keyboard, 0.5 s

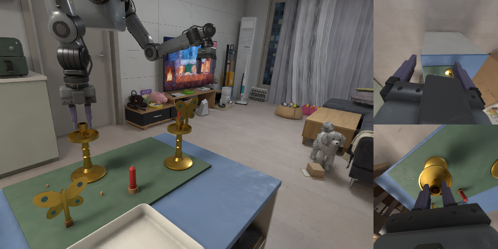R -328 252 650, 0 100 0, 89 0 45, 29. L 107 124 1194, -2 98 -17, 64 -12 -76, 94. Base. Camera 456, 2 34 94, 100 -5 0

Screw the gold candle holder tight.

R> q6 z11
